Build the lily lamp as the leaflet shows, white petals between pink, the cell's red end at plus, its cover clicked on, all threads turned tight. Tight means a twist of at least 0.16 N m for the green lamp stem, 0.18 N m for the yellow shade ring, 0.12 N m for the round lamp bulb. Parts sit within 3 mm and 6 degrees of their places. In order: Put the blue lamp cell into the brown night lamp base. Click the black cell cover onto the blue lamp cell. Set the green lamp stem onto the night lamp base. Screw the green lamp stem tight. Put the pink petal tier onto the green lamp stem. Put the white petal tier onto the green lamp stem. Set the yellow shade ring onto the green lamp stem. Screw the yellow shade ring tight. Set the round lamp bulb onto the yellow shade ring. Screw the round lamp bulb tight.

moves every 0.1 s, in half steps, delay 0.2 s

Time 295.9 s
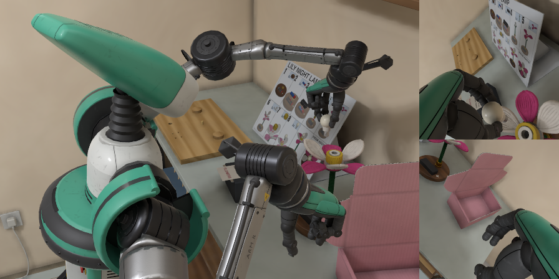C529 R535630397500600500581500559037t515521624i524573626m506573626r490540566l479539560e484640330 L572636518499600500531500405028t515474624i524432626m506432625r490458556l478458551e499593525

L502524495500500500500
L499514504
hold
hold
hold
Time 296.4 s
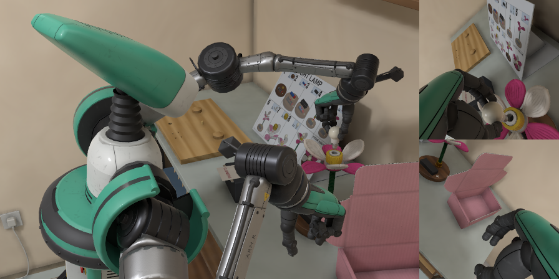C529 R535630397500600500581500559037t515521624i524573626m506573626r490540566l479539560e484640330 L575641513500600500533500406028t515474624i524432626m506432625r490458556l478458551e504598516

L501508504
L503520508
L503526508e505518513
L501522502e505518513
L501520497e505518509
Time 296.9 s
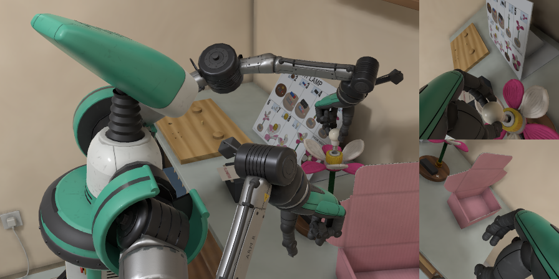C529 R535630397500600500581500559037t515521624i524573626m506573626r490540566l479539560e484640330 L576644514500600500533500406028t515474624i524432626m506432625r490458556l478458551e504598517

L501516496
L499510496
L499504498
hold
hold
